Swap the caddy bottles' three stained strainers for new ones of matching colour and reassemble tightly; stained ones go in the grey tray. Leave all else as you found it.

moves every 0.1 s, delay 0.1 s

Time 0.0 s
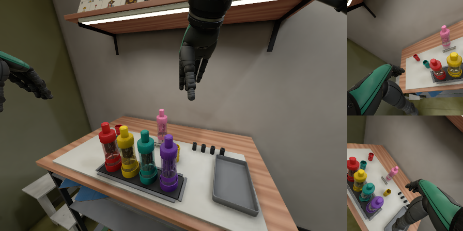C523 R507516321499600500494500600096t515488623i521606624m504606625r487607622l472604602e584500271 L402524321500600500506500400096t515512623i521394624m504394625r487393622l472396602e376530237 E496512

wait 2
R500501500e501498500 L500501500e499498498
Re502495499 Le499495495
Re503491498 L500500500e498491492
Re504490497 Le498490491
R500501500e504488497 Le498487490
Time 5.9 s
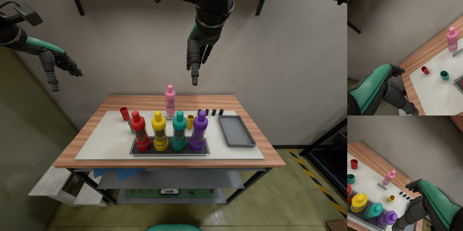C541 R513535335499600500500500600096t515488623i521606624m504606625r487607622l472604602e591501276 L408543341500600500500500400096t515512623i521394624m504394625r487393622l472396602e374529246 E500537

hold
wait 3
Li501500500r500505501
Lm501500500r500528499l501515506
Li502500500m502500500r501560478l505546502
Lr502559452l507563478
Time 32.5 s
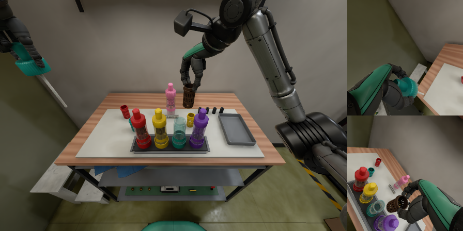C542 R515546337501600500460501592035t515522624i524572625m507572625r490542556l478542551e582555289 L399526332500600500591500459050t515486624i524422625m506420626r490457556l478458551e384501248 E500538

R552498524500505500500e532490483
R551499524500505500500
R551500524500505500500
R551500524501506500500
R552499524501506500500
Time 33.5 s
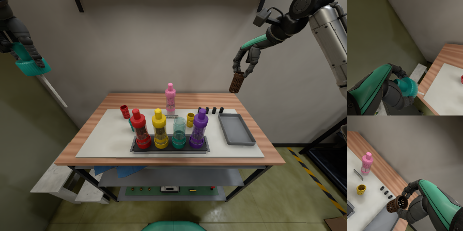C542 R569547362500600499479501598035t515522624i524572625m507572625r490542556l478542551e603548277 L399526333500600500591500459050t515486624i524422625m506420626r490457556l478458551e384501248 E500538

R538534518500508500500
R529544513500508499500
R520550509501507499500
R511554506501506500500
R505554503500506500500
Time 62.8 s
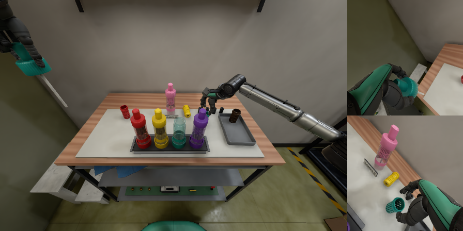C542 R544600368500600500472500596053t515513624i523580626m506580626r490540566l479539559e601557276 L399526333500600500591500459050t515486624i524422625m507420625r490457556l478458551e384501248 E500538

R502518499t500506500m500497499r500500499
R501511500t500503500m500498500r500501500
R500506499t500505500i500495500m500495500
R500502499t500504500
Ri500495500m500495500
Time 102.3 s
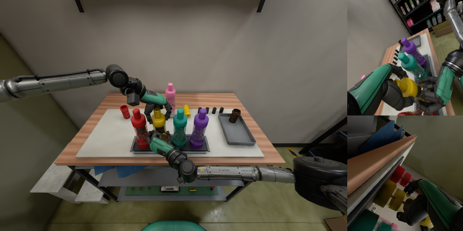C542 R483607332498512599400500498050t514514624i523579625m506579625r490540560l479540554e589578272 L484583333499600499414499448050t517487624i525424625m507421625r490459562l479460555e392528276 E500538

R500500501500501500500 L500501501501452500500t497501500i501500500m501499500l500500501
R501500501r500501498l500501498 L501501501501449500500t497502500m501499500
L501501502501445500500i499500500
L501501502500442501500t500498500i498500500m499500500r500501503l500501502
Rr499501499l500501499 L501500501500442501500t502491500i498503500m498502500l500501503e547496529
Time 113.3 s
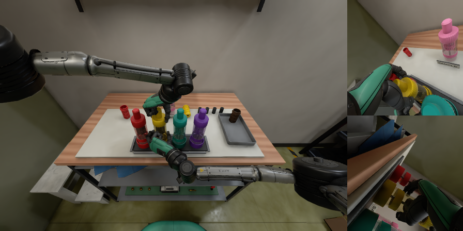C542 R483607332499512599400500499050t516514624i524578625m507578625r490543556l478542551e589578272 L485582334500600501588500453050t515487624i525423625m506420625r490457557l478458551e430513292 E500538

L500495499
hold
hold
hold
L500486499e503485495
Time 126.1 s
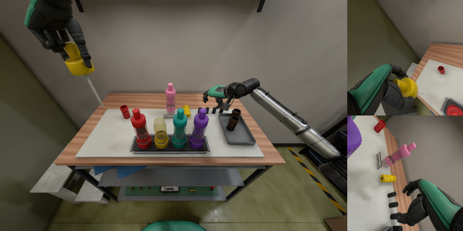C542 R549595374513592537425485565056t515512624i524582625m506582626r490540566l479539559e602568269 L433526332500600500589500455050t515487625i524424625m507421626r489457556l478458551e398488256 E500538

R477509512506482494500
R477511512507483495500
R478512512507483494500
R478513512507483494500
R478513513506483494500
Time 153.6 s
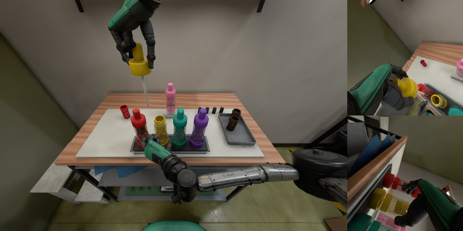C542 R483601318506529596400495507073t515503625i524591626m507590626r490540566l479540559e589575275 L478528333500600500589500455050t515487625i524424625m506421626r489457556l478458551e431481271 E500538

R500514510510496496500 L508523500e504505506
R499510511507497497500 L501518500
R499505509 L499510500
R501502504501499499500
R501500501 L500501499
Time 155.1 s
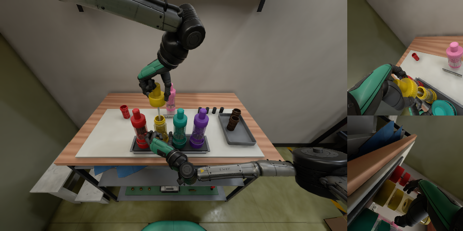C542 R484606331500512599400500500073t515503625i524591626m507590626r490540566l479540559e589573276 L485559333500600500589500454050t515487625i523423625m506421626r489457556l478458551e436488279 E500538

R500500502501500500500 L501538500e498522516
L500529500e498519513
R500500500 L500520500
L501510500
hold
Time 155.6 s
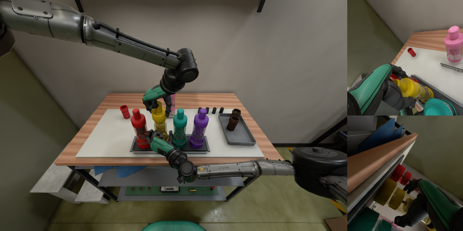C542 R484607332500512599400500500073t515503625i524591626m507590626r490540566l479540559e589573276 L485575334500600500589500454050t515487625i523423625m506421626r489457556l478458551e436497285 E500538

L500500500
hold
hold
hold
R500500500 L499500501
R500501500 L498502502499500500500
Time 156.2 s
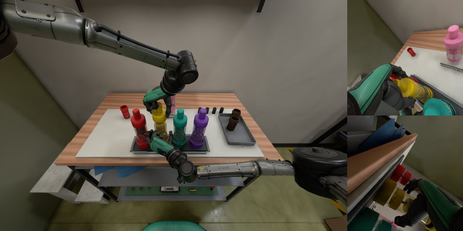C542 R484607332500512599400500500073t515503625i524591626m507590626r490540566l479540559e589573276 L485576334500600500589500454050t515487625i523423625m506421626r489457556l478458551e436498286 E500538

L498506505493500500500
L499508506488500499500
L500506505491500499500
L500504502
L500502498
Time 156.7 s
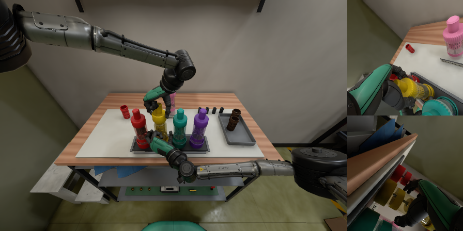C542 R484607332500512599400500500073t515503625i524591626m507590626r490540566l479540559e589573276 L485579336501599488589494455050t515487625i523423625m506421626r489457556l478458551e437502288 E500538

L500501495501500500500t503455486i498524494
L500500494506500501500
L501500494512500502500e498495497
L501500494514500502500e496499499
L501500495514500502500e497499499
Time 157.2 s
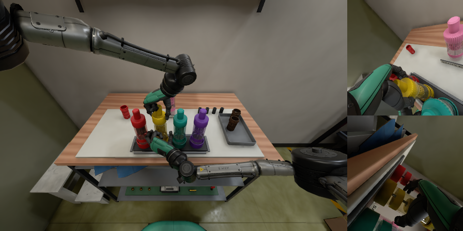C542 R484607332500512599400500500073t515503625i524591626m507590626r490540566l479540559e589573276 L485579334500600497589499454050t515487624i524424625m506421626r489457556l478458551e436501287 E500538

L500500499509500502500
L500500503502500501500
L499500505494500499500
L499501506488500498500
L499501506486500497500
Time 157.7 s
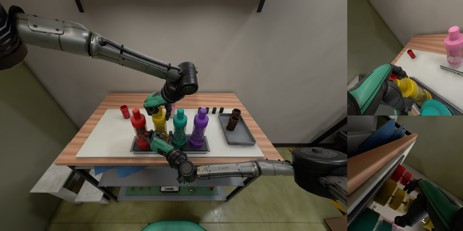C542 R484607332500512599400500500073t515503625i524591626m507590626r490540566l479540559e589573276 L485580334498600506589505455050t514487624i524424625m506421626r489457556l478458551e435501288 E500538

L499501505486500497500
L500500500491500499500
L501500496497500500500
L501500494504500501500
Rt500502500i500498500m500497500 L500501495507500501500
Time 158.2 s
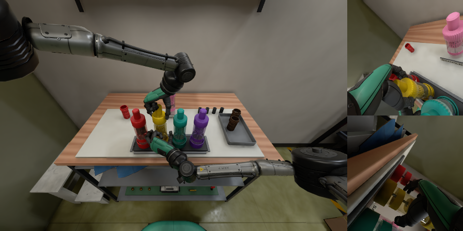C542 R484607332500512599400500500073t515503625i524591626m507590626r490540566l479540559e589573276 L485580335501599488589494455050t514487624i524424625m506421626r489457556l478458551e435505289 E500538

Rt500504500i500496500m500495500 L500503497508500501500
Rt500504500 L500505499506500501500
Rt500504500i500496500m500495500 L500506501504500500500
Rt500504500i500496500m500495500 L500505501
Rt500504500i500496500m500495500 L500503500
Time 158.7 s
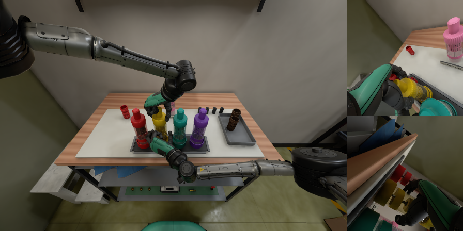C542 R484607332500511599400500500063t515507625i524586626m506584626r490540566l479540559e589573276 L485582334500600500589500454050t514487624i524424625m506421626r489457556l478458551e435504289 E500538

Rt500504500i500495500m500495500
Rt500504500i500496500m500494500
Rt500504500i500495500m500500499
Rt500504500i500495500 L500500500500503500500
Rt501515498i499493499m500491498r500500499l500500499 L499500500500514500500e492494496
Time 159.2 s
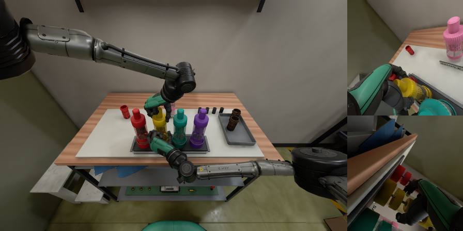C542 R484607332500511599400500500054t515511625i524581626m507580626r490540566l479540559e589573276 L485583334500600500589500454050t514487624i524424625m506421626r489457556l478458551e435504289 E500538

Rt502531494i498485498m499482496r500500497l500500497 L499500500500528500500
Rt504543487i498478495m499476493 L499500500500542500500
Rr500500497 L498501500500552500500e458494485
Rt504542486i498475495m499474492r500500497l501501498 L498501500501556500500
Rl501501498 L498501500501557500500e450505480
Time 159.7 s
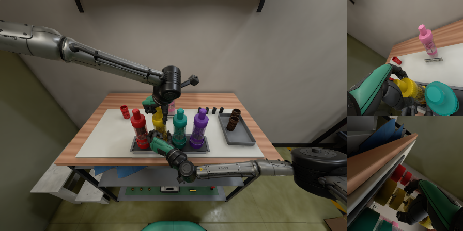C542 R484607332500511599400500500050t515515624i524580625m506580625r490540563l479540557e588573276 L485583334500600499551499414050t514488624i524424625m506421625r489457556l478458551e423501285 E500538

R500500499r500500497l501501498 L499501500501558500500
Rl500500498 L498501500500557500500e457513480
Rr500501497l500500498 L498501501501551499500
L498501501501544499500
Rt505542486r500501498l500501498 L499501501501540499500
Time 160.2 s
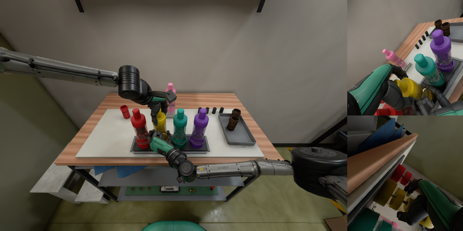C542 R484607332500511599400500500049t514516624i524580626m506580625r490541559l479541553e589573276 L485583334499600499456499410050t515488625i524424625m506421625r489457556l478458551e401506275 E500538

L499501502501540500500e485530501
L499501502501539500500e486543505
Rr500501499 L498501502500540499500t502467492i498517496m500517495e493550508
L497501501500545499500t500490499i499505499m500505499e503545513
L497501501500550500500t499501500i500499500m500499500
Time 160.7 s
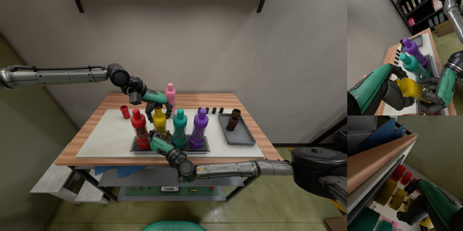C542 R484607333500511599400500500049t514515624i524580626m506580626r490542557l478542551e589573276 L485583334499600500408499460050t516488625i524424625m506421625r489457556l478458551e394523277 E500538

L498501501500554500500t498501500i500499500m500499500
L499501501500556500500t498502500i500499500m500499500
L500500500500550499500t498496500i499501500m500501500r501503508l501502506
L500500500499540500500t500494500i499503500m500502500r501504505l501503504e534503519
L499500500499524500500t501498500i500502500m500501500r500500501l500500501
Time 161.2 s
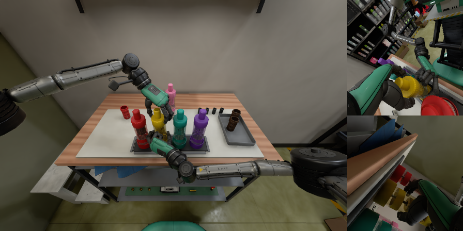C542 R484607332500512599400500500049t513516624i524579626m506580626r490542557l478542551e588574276 L484584334501600501413500549056t516490625i524419625m506419626r490457557l478459552e408535288 E500538

Rt507542486r499501499 L499499500500508501500t501502500i501501500m500499500r499499497l500499497
L499499500500489501500t501503500i501500500m500498500r499499497
L500500500500472500500t500504500i501499500m500497500r500500498
L500500499500457500500t500504500i500498500m500497500l500499499e465495480
L500500500500448500500t500506500i500495500m500494500r500499499
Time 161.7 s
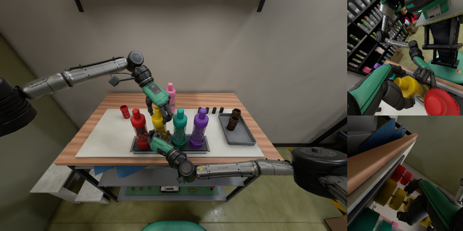C542 R484607332500511599400500500049t515515624i524579626m506579626r489543556l478542551e589573276 L484583334500600500414500552059t516491625i525417625m506417626r490459558l478459552e409534288 E500538

L501499500500445500500t500504500i499493500m500494500r500500502l501501502e465486474
L501500500501447499500t499502500r500501506l501503503e475478478
L502499500501451499500i499498500m500499500l501502505
L502498500501454499500i500501500l500501504
L502500499500456499500r500500502l500500503e499476493
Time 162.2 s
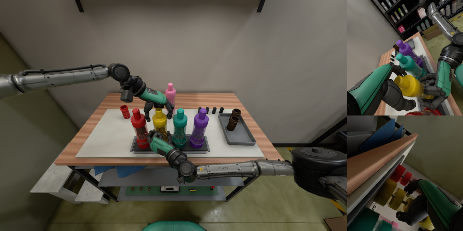C542 R484607332500512599400500500049t516515624i524579626m506579626r489543556l478542551e589573276 L484583335499600500407499464070t515496625i524410625m506410626r490459562l479461555e394526277 E500538

L501499499500457499500r500500502l500499503e507473498
L501499500500458500500r500500502l501500502
L501499501501456500500r500500502
L501499501501450500500e526487516
L501499501500445500500
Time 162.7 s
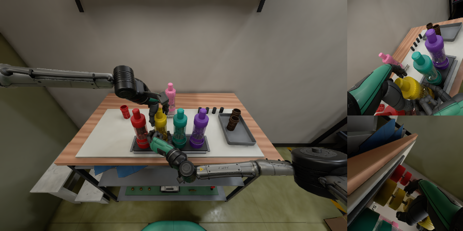C542 R484607332500511599400500500049t516515624i524579626m506579626r489543556l478542551e589573276 L484583334500600500467500406070t515496625i524411625m506411626r490459565l479461559e400513279 E500538

L501499501500442500500e546487524
L502500500500442501500
L502500500500442501500
L501500499499445501500t500501500i500504500m500504500e547503518
L501500499499453500500i500505500m500505500
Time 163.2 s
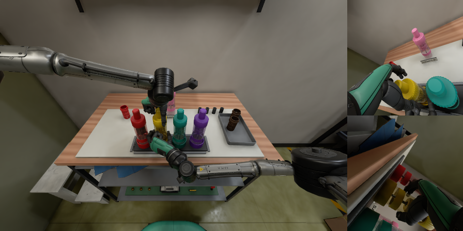C542 R484607332500511599400500500049t516515624i524579626m506579626r489543556l478542551e589573276 L484583335500600500555500417070t515496625i524411625m506411626r490459566l479461559e419511288 E500538

L501500499499464500500i500505500
Rt503543485m500476492 L501500499499481500500i500505500m500505500
Lt500501500i500505500m500505500
Li500505500m500506500
Li500505500m500506500
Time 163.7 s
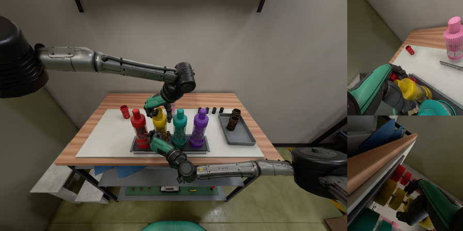C542 R484607332500512599400500500049t515515624i524579626m507579626r489543556l478542551e589573276 L485583335500600500589500455063t515497625i524419625m506418626r490459566l479461559e431513292 E500538

Li500505500m500502500
L500500500500505500500t500501500i500505500m500500499
L500500500500518500500i500502500
L500500500500531500500t500493500i499503499m500505498e478492492
L499500500500544500500t501477499i499510498m500512497r500500498l500499498
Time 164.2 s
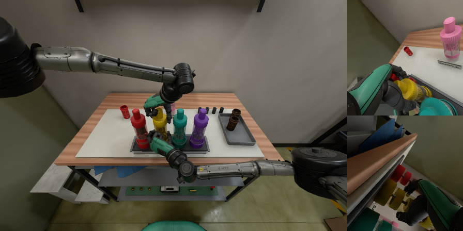C542 R484607332500512599400500500049t515515624i524579626m507579625r489543556l478542551e589574276 L485583335500600500580500441060t515498625i524424626m506421625r490459566l479461559e426511290 E500538

L499500499500553500500t502462494i498517496m499519495r500500497l501500497
L499500499500557500500t503458491i498520495m499520494e451499479
L499500499500557500500t502459491r500500497l501500497
L499500500500557499500t501456488i498523494m500523493r500500497
L498501500500555499500t500456488l500500498e461512477
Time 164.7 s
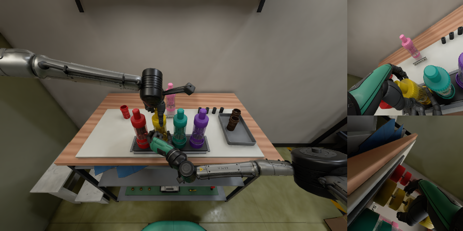C542 R484607332500512599400500500049t514515624i524579626m507579626r489543556l478542551e589574276 L485583334499600499498499400050t518491625i523427625m505426624r490459562l479461556e403513281 E500538

L498501500500549499500t499456488r500500497l500500498e474504481
L498501500500544500500
L499501501500541500500t498455488r500499497l500499498
L498501501500540500500
Rt506542486 L498500501500540500500e494529505
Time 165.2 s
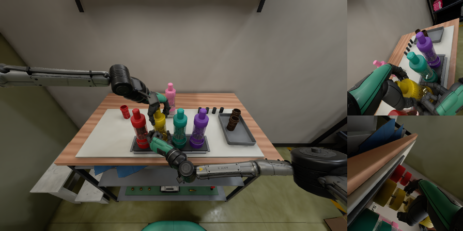C542 R483607332500512599400500500049t513515624i524579626m507579626r489543556l478542551e588573276 L485583334499600501424500435049t518491625i524427625m506426625r490459559l479460553e394518275 E500538

L497500501499542500500t498476497i499512498m500512497e502540511
L497501501499547500500t500501500i500501500m500501500r500501501l500501501
L497501501499552500500i500499500m500499500
L498501500500555501500t499502500i499499500m500499500
Rt507542486 L499501500499554501500t496499500i499501500m500501500r500500505l500500504
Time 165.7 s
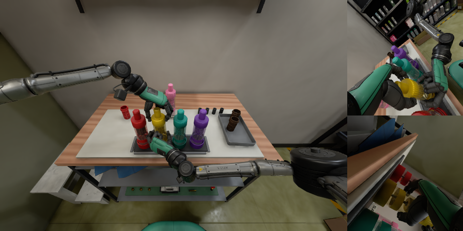C542 R483607333500511599400500500049t513515624i524579626m507580626r489543556l478542551e588574276 L484584334500600501400500502053t520493625i525425625m506424625r490459559l478461553e398532281 E500538

L499501500499546501500t496492499i499506499m500504499r500500506l501500506
L499501500499534500500t497491499l500499504
L498501499499518501500t499496500i500501500m500498500l501500502e517499509
Rt508542486 L498501499499507501500t499502500i500494500m500490500r500500501l500500501
Lt500505500i500490500m500487500r500500501
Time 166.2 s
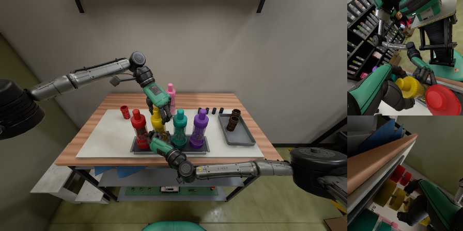C542 R483607332500512599400500500049t513515624i524579626m507580626r489543556l478542551e588574276 L484583334501600501425500566053t515491624i524421625m506424625r490459565l478460558e413536290 E500538

Li500491500m500489500
Lm500493500
Lt500501500i500499500m500498500
L500499500500494500500m500501500
L500499500500481500500
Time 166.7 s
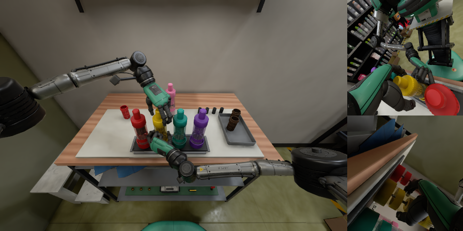C542 R484607332500511599400500500049t516515624i524579626m507579626r489543556l478542551e589573276 L484584334501600501426500567070t515495624i524410626m506410625r490459566l478461559e413535290 E500538

L500500500500466500500e471497485
L500501499499453500500
L500500499500447500500
L501499500500447500500e469483475
L501499500500449499500e478475479
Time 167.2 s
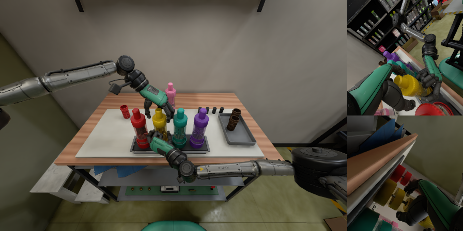C542 R484607332500511599400500500049t516515624i524579626m507579626r489543556l478542551e589573276 L484583334499600500400499509069t515495624i524411626m506411625r490459566l478461559e399533282 E500538

L501499500500453499500
L501501499500456500500
L501500500500457500500e502476496
L501500501500457500500
L501499501501457500500e513481506
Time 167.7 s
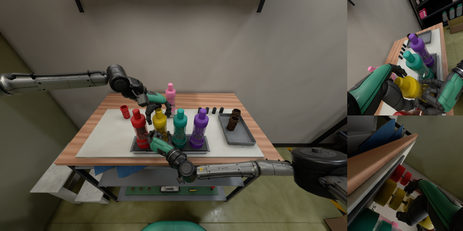C542 R484607332500511599400500500049t516515624i524579626m507579626r489543556l478542551e589573276 L484584334499600500426499433069t515495624i524411626m506411625r490459566l478461559e393522275 E500538

L501499501501453500500
L500500501500448500500
L500499501500444500500e540489524
L501500501500442501500
L501499501500442501500e550494524
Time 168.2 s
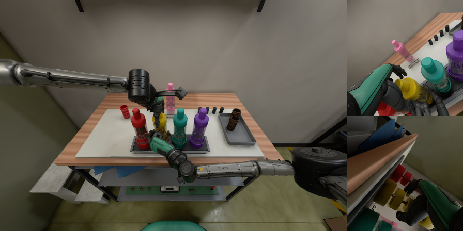C542 R484607332500511599400500500049t516515624i524579626m507579626r489543556l478542551e589573276 L484584334501600500514500401069t515495624i524411626m506411625r490459566l478461559e410514285 E500538

L501500499499442501500t500499500
L501500499499447501500i500504500m500505500
L501500499499456501500e537505512
L501500499499471501500i500504500m500505500e527496505
L500499500500487501500i500504500m500505500
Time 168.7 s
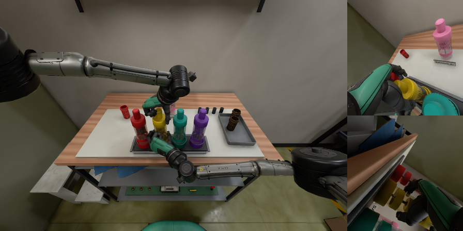C542 R484607332500511599400500500049t516515624i524579626m507579626r489543556l478542551e589573276 L484583334500600500587500450065t515495624i524414626m506415625r490459566l478461559e430514292 E500538

L500499500500497500500i500505500m500505500e505494499
Li500505500m500505500e502496499
L500500500499501500500t500501500i500505500m500505500
Li500505500m500505500
L501500500500509500500i500505500m500500499
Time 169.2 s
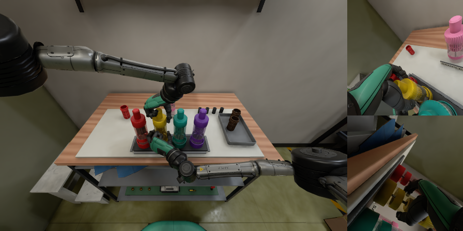C542 R484607332500511599400500500049t516515624i524579626m507579626r489543556l478542551e589573276 L484583334500600500589500455059t515495624i524420626m506421626r490459566l478461559e431512292 E500538

L500500499500521500500i500505500m500499500
Rt504543486 L500500499500529500500i500506500
L500500499500532500500t500493500i500503499m500503499e476493491
L500500499500524499500t501478499i499509498m500510498r500500498l501500498
L500500499500511499500t502463494i498516496m500517495r500500497
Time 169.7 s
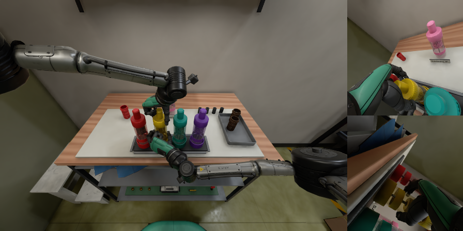C542 R484607332500511599400500500049t516514624i524579626m507578625r489543556l478542551e589573276 L485583334499600500567500426056t515495624i524426626m506422625r490459566l478461559e424510290 E500538

Lt503456489i498522494m499520493l501500497
Lt502457489r500500497
L500499500500500500500t502456488i497526493m499523493r500500497l501500498
L500500500500514500500l500500498
L500500500500536500500r500500497l500500498
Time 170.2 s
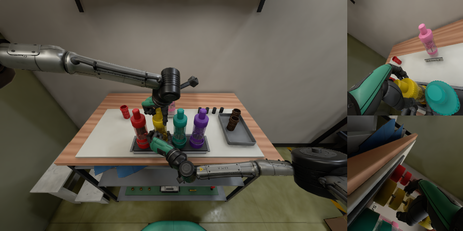C542 R484607332500512599400500500049t516515624i524579626m507579625r489543556l478542551e589573276 L485583334500600500559500420050t516490625i524426625m506424625r490460562l479461556e421510288 E500538

L499500499500538500500e468501486
L498500499501521500500t502455487i498524493r500499497l500499498
hold
L501500500
Lr499499498l500499498
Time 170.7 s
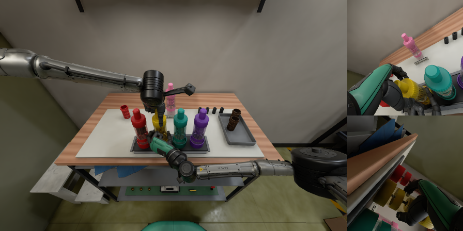C542 R484607332500511599400500500049t515515624i524579626m507579626r489543556l478542551e589573276 L485583334500600500522500402050t516491625i524426625m506425625r490459558l479460553e411510284 E500538

L499500500499514500500
L499501499499536500500e471506485
L498500498500537500500
L498500498501520500500
hold
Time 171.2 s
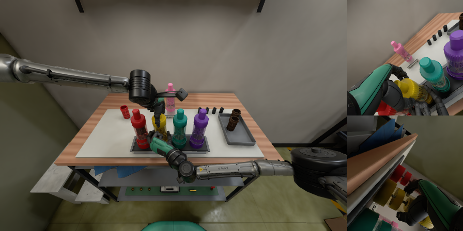C542 R484607332500511599400500500049t514515624i524579626m507579626r489543556l478542551e589574276 L485584334499600500484500401050t516491624i524426625m506425625r490458556l478459551e402513280 E500538

hold
L500501500499520500500
L499501499499540500500t500455488r500499499l500499500e478510486
L497500499500535499500
L497500499500517499500
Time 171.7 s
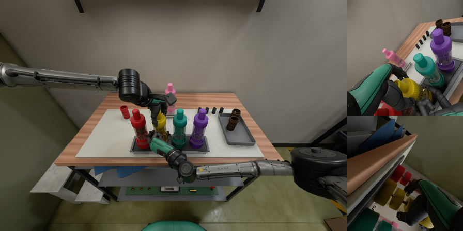C542 R483607332500511599400500500049t515515624i524579626m507579626r489543556l478542551e588574276 L484584333499600500457500410050t517491625i524426625m506425625r490458556l478459551e397515277 E500538

hold
hold
L500501499499516501500
L498501499499532501500
L497501499500536500500t497455487e494511498
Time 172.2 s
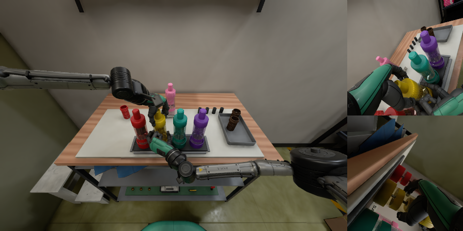C542 R483607332500511599400500500049t514515624i524579626m507579626r489543556l478542551e588574276 L484583333500600500433500425050t519491625i524426625m505426625r490457556l478458551e394518275 E500538

L498501499500523500500
hold
Lt491455487
R502500501499499501500t508542486i498477494m498475492
Lt490455487
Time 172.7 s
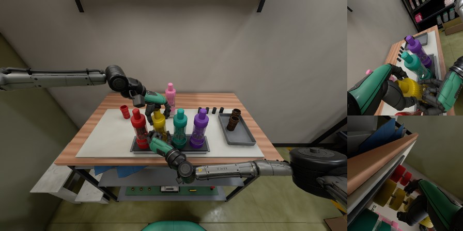C542 R483607332501511599400500501049t514515624i524579626m507579626r489543556l478542551e588574276 L484583333500600501417501444049t522490625i524425625m504426625r490457556l478458551e393519275 E500538

hold
L499501499499506500500t489456487m502521492
L498501499499518501500
L498500499500526501500t487455487
L498501498500520500500
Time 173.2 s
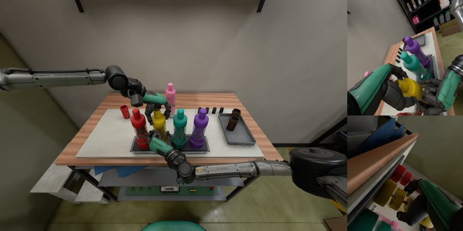C542 R483607332502511599400501502049t515515624i524579626m506579626r489543557l478542551e588574276 L484583333500600500412501452049t522490624i524425626m505426625r490457556l478458551e393521275 E500538

Lt483456487i497526493
hold
hold
Rt503529494i499484497m500484495r500500499 Lt488470494i499518496m501515495
Rt501507499i500496499m500496499r500500499 Lt496493500i500505500m501504500
Rt500499500i500501500m500501500r500499500 Lt500501500i500499500m500499500
